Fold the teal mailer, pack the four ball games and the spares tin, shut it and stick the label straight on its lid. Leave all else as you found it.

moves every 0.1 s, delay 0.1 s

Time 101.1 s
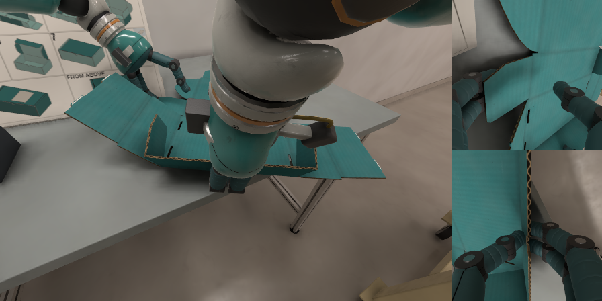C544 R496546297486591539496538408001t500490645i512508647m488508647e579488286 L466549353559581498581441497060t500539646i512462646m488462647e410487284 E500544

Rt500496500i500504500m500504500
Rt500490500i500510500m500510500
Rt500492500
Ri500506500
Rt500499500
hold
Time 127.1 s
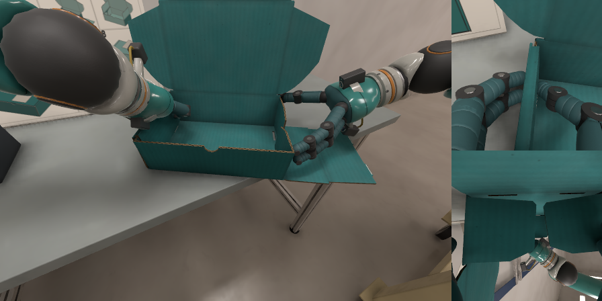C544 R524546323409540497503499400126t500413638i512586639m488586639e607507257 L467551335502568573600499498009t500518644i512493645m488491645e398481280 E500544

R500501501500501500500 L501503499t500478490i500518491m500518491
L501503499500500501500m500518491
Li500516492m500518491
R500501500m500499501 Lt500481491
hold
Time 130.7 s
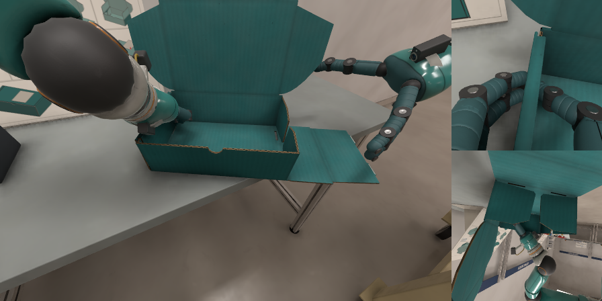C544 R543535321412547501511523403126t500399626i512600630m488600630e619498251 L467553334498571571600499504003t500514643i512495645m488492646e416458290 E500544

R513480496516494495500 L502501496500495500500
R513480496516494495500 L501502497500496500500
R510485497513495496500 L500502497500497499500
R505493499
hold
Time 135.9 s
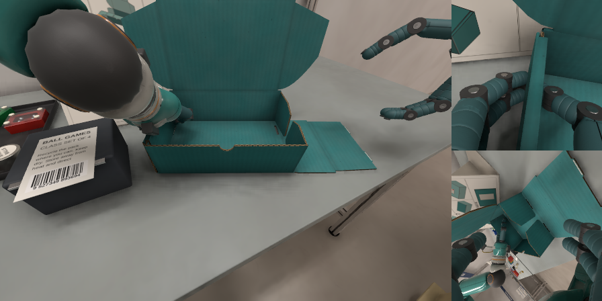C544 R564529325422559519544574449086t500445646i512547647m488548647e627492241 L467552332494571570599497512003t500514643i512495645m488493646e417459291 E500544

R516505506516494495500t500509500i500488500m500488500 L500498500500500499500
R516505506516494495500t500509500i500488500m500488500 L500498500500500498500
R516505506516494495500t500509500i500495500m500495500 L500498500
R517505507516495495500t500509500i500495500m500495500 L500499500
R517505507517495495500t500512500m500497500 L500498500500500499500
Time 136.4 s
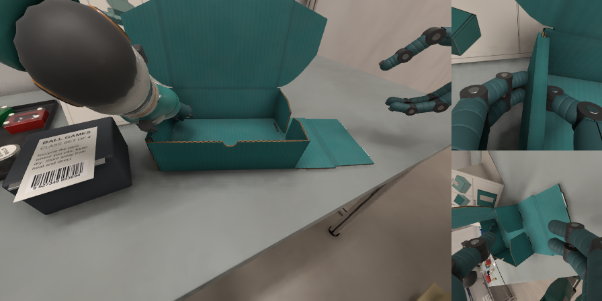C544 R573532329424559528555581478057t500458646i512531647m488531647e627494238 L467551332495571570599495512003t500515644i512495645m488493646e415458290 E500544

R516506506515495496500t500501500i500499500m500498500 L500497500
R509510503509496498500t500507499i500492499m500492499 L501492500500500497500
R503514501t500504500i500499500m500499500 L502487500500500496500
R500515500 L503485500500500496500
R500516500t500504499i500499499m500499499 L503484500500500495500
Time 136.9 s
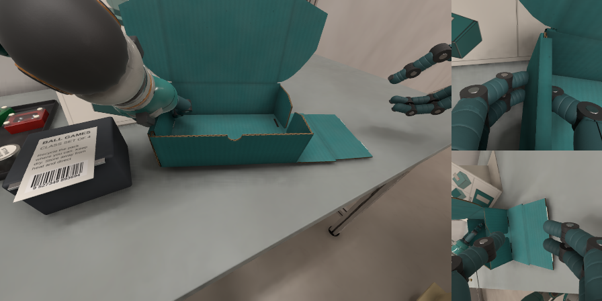C544 R579536331425556535560580500041t500468645i512526646m488526646e626498236 L468548332498571570599492512003t500515644i512496645m488493646e413456290 E500544

R500516500t500502500i500501500m500501500 L503484500500500495500
R500516500i500501500 L503484500500500495500t500477488i500516492e494488497
R501515500 L503484500500500495500e495487497
R501514500 L502485500500500496500e494490496
R500509500 L501491500
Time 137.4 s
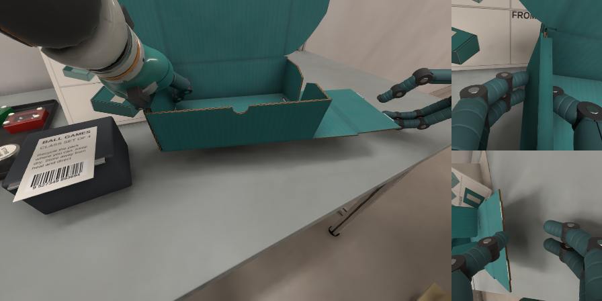C544 R579545331425556535560580499039t500471645i512527646m488527647e624502237 L470539332503571570598484512003t500515644i512496645m488493646e410450288 E500544

L501497500
hold
hold
hold
hold
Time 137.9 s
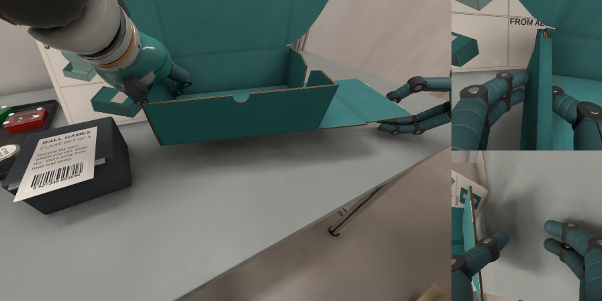C544 R579547331425556535560580499040t500471645i512527646m488527647e623503237 L470537332505571570598482512003t500515644i512496645m488493646e409448287 E500544

R491500500
R482500500
R478501500
R478501500 L499502499
R480500500 L498514499500502504500
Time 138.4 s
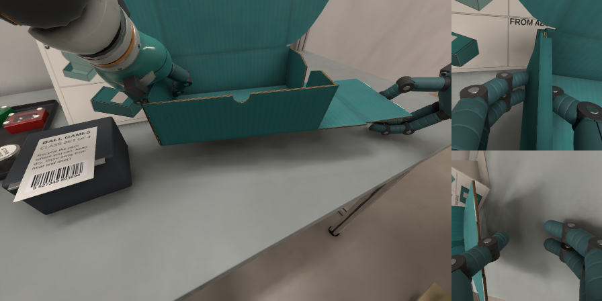C544 R573547331425557535560580499039t500471645i512527646m488527647e623504237 L470537332504571570598482512003t500515644i512495645m488493646e409448287 E500544

R483500500t500499500 L496526498500505509500
R485500501 L496532497501506511500
R485499501 L495532497501505510500t500477487i500518491m500518490e516519506
R487498500 L497525498500503506500
R488494500500501498500 L499515500i500520489m500516491
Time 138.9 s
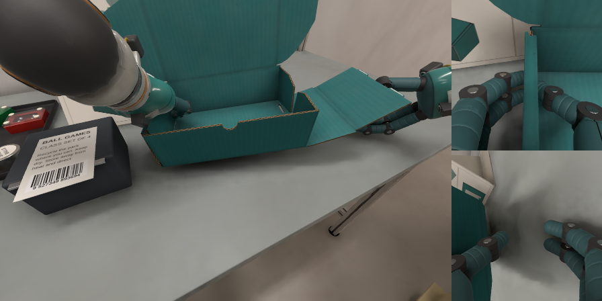C544 R564547332425556535560580499040t500471645i512527646m488527647e621505238 L467550331499571571600496505003t500514644i512493646m488495645e414456290 E500544

R483487500501502494500 L499509499
R476478500503504490500
R471476499504505489500
R469477498505505490500
R468480499505504490500
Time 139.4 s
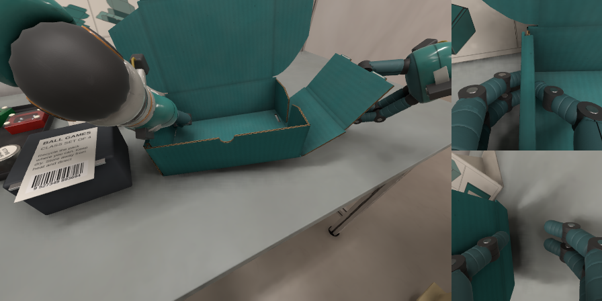C544 R553539332434563541569572499040t500471645i512528646m488527647e624499240 L467554331499571570600498504003t500514643i512493646m488495645e415459290 E500544

R467483499504504490500
R465489500506506490500e486508519
R465497500508507490500t500499501
R468507500509507489500
R473513500510507488500t500498501 L500501500
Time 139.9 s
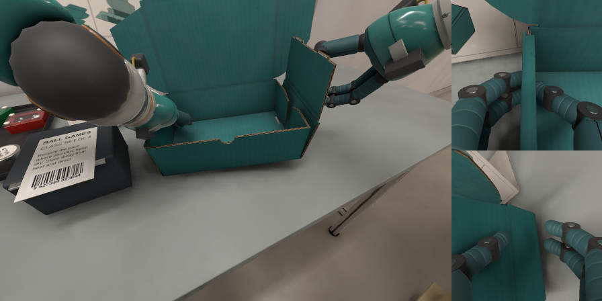C544 R536532331451569553581559499039t500472645i512528646m488527647e619499249 L467554331499571570600498504003t500514643i512493646m488495645e415459290 E500544

R478517499510506486500
R481518499509504485500t500491502
R485518501507503483500t500490502
R486517501505502482500t500492502e479495527
R491515501503502482500t500495501e488464543
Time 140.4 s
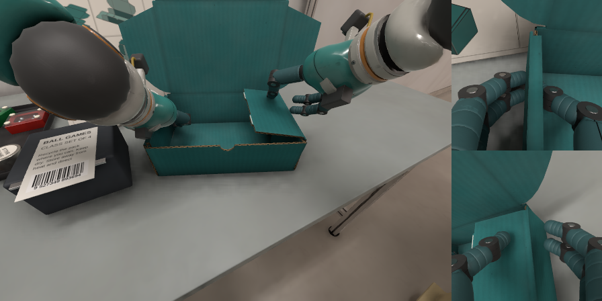C544 R525539332474567569593536499040t500471646i512528646m488527647e605511256 L467554331498571570600499505003t500514643i512493646m488493645e415459290 E500544

R498515501501501482500e489450547
R501521500500501481500m500499500e480450544
R502525500500501481500t500508498i500496499m500495499e472460538
R503518502500501487500t500509498e479477523
hold
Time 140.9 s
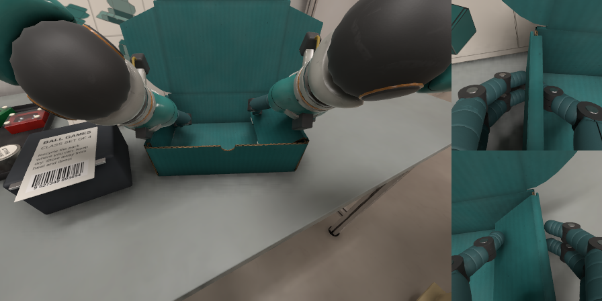C544 R522547332497568573600505499044t500467646i512527646m488527647e596489278 L467554331498571570600498504003t500514643i512494645m488493645e415459290 E500544

R502501500t500506499i500496500m500495499
Rt500506499i500496500
Rt500504500i500497500m500497500
Rt500502500i500499500
Ri500498500
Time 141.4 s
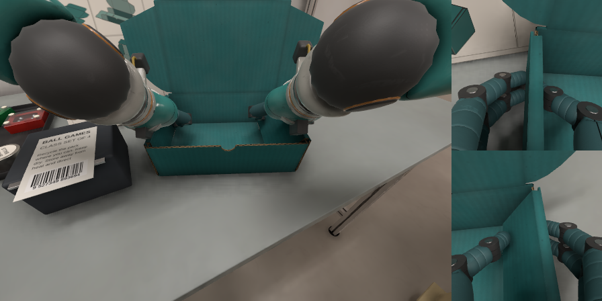C544 R523549332501568573600501499034t500473645i512524646m488524646e594487280 L467554331498571570600498504003t500514643i512494645m488493645e415459290 E500544

R501501502t500507498i500494498m500493498
R502502503500499499500t500510497i500492498m500491498
R503502503t500512497i500491498m500490498
R503501503500498500500t500510497i500491498m500491498
R503502504t500510498i500491498m500491498
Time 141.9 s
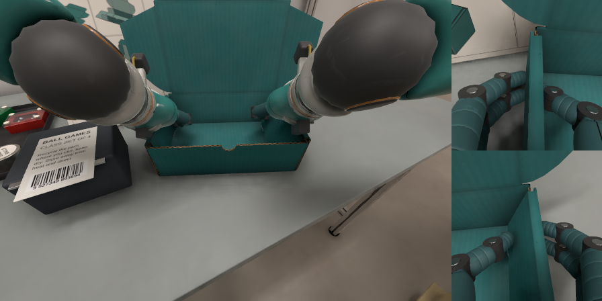C544 R524549333501568573600500500023t500479644i512519645m488519645e595487279 L467554331498571570600498504003t500514643i512494645m488493645e415459290 E500544

R503502504500498500500t500509498i500491498m500490498
R503502504t500510497i500491498m500491497
R503501504500499500500t500510497i500491498m500490498
R503502504500499500500t500512496i500491498m500490497
R504503504500499500500t500513495i500491497m500490497
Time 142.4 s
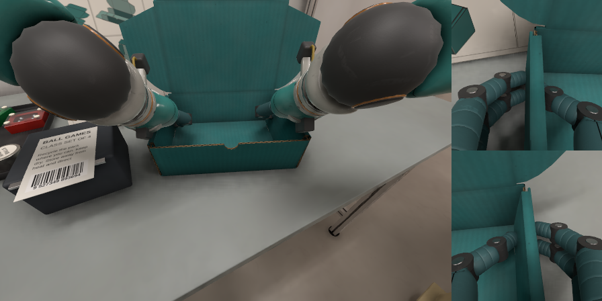C544 R525549335498568573600500503014t500482644i512513644m488514645e596486279 L467554331498571570600498504003t500514643i512494645m488494645e415459290 E500544

R504504503500499500500t500515495i500490497m500489497e502495500
R503506502t500516494m500489496e499492503 Lt500478488i500521489m500516492
Rt500517493i500490496m500489496e498494503
R503506501t500517493i500489496m500488496
hold
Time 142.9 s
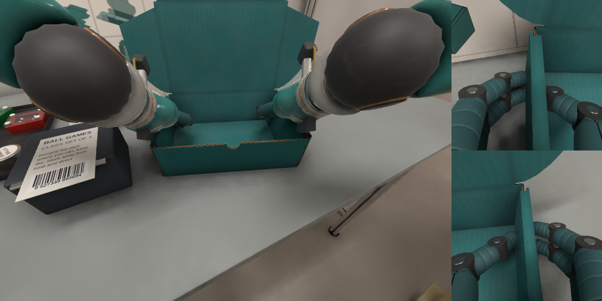C544 R526550336497567574600500504012t500483644i512512644m488512645e597483279 L467554331498571571600498504003t500514643i512494645m488494645e415459290 E500544

Rt500518492i500488495m500487495
R502506501
Rt500519491i500488495m500487494
hold
Rt500519492i500486495m500485494
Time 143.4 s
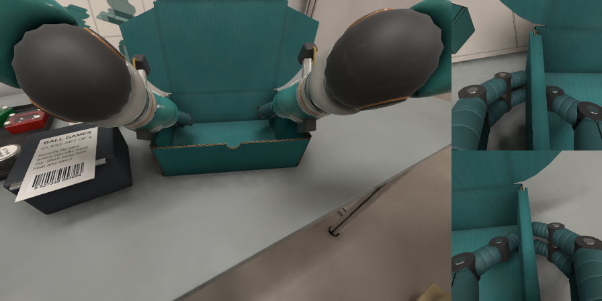C544 R526550336497567574600500504007t500486643i512510644m488511644e597483280 L467554331498571571600498504003t500514643i512494645m488494645e415459290 E500544

R501504500499500500500
Rt500518492i500486494m500485494
hold
Rt500519491i500485493m500484493
R500505500t500517492i500486494m500486494
R500507500500500498500t500513495i500490496m500489496e494496505
R500510500500500497500t500510496i500492497m500492497e488489510
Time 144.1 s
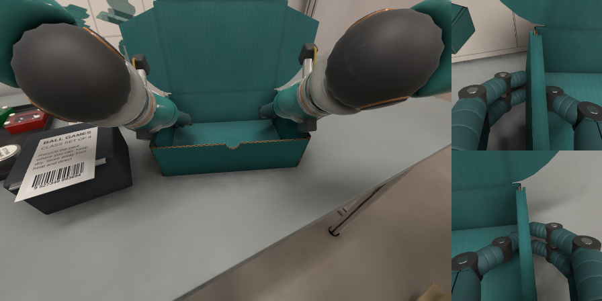C544 R526550336497568574600500504004t500488643i512509643m488509644e597483279 L467554331498571571600498504003t500514643i512494645m488494645e415459290 E500544

R500512500500501496500t500508498i500493498m500492498e486489511
R501514500500501495500t500506498i500494498m500493498e486493510 Lm500515493
R501512500t500506498i500494498m500494498e489496507
R501510500t500505498i500495498m500495498e493498504
R501512500e494500503
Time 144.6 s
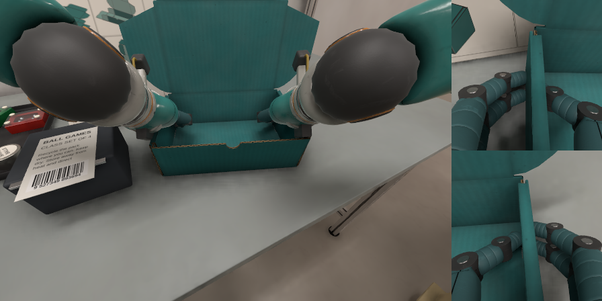C544 R526552336501566575600494504005t500488643i512509644m488509644e591477284 L467554331499571571600498504003t500514643i512494645m488494645e415459290 E500544

R501513500t500506498i500496499m500496499e494500503
R501515500i500496499e494502503
R501516500m500496499e494504502
R502515500e496506501
hold
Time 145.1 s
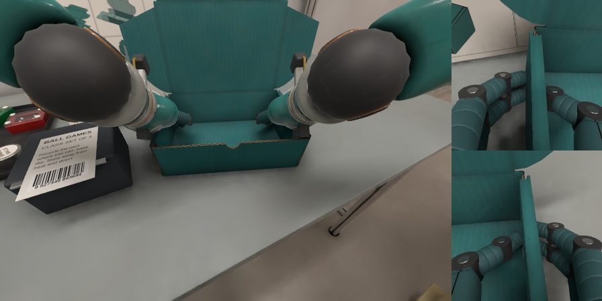C544 R526553336502568573600494503006t500489643i512511645m488511645e588474286 L467554331499571571600498504003t500514643i512494645m488494645e415459291 E500544

hold
R501505500501499501500 L500500500
R500500500500500500500t500509497i500490497m500490497 L500499500500501499500t500480490i500518491m500512495
R499499498501502501500t500510496i500489496m500489496 L500499503500503499500t500482491i500517492m500511496
R500499495502505501500t500511495m500489496 L501499507500506500500t500484492i500516492m500510496
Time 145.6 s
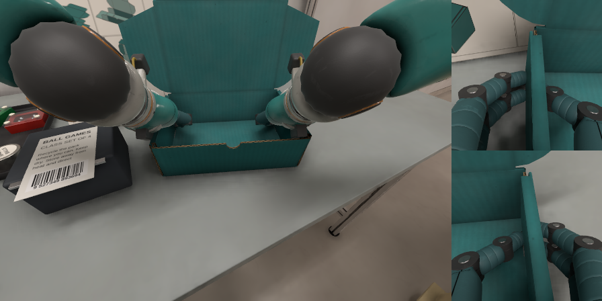C544 R526554336504570572600492502005t500489643i512511645m488511645e586473287 L467554331499571570600498504003t500514643i512494645m488494645e414459290 E500544

R500500494501506501500t500512495i500489496m500488496 L501499510500508500500t500485493i500515493m500509497
R500500494501507500500t500507497i500493497m500492497 L501499510501508500500m500508497
R500501494500507500500 L502500509501508500500t500486493i500514493
R500501494500506500500i500491497 L502501507500507500500i500514494
R500501496500504500500t500509496i500490496m500490496 L501501504499505500500t500486494i500513494m500507497
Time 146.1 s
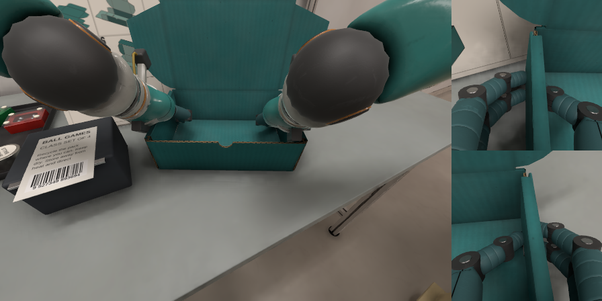C544 R526553333513569572599492490005t500490643i512511646m488511646e584475287 L468553335508570571600498492004t500515643i512494646m488494646e412457289 E500544

Rt500511495i500489496m500488495
Rt500509496i500490496m500490496
Rt500507497i500492497m500492497
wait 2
R500502500 L501501500
R500503500
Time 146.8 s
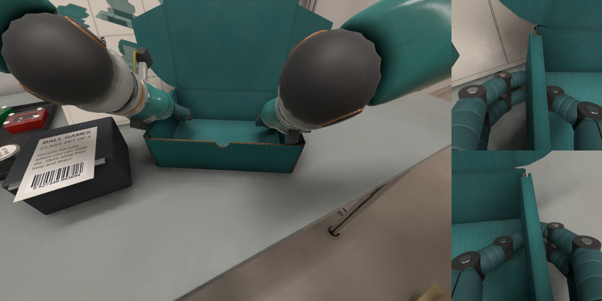C544 R526553332515569571599492486005t500489643i512511646m488511646e583476288 L468553336510571570599498488004t500515644i512494646m488494646e411457289 E500544

hold
hold
Rt500509496i500491496m500490496 E502499
E517492
E540481
Ri500491497 E560472
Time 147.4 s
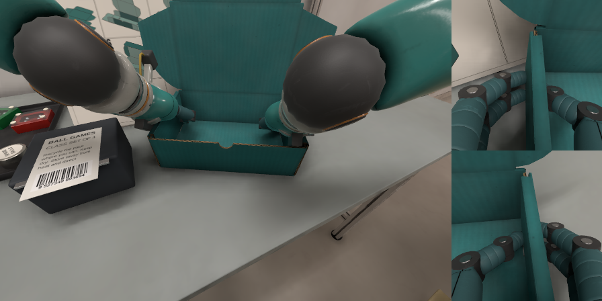C543 R530554331518569570598492483005t500489643i512511646m488511646e585477284 L472554337513571569599498484004t500515644i512493646m488494646e413457292 E502543

E561472
E542481
hold
hold
hold
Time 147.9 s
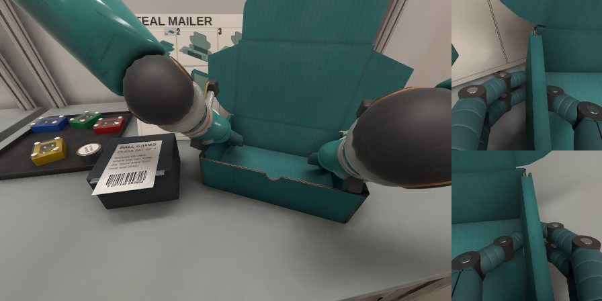C536 R552556319534569564591492460005t500489643i512511646m488511646e594479261 L497556339529571564592498461004t500515644i512493646m488494646e429459309 E516537

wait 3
Rt500506497i500493497m500493497 Lt500490496i500509496m500504499
Rt500502499i500498499m500498499 Lt500497499i500503499m500501500
Rt500499500i500501500m500501500 Lt500501500i500499500m500499500
Rt500498500i500502500m500502500 Lt500502500i500498500m500498500
Rt500496500i500503500m500503500 Lt500503500i500497500m500497500
Rt500495500i500505500m500505500 Lt500505500i500495500m500495500
Rt500486501i500514500m500515500 Lt500514501i500481500m500481500
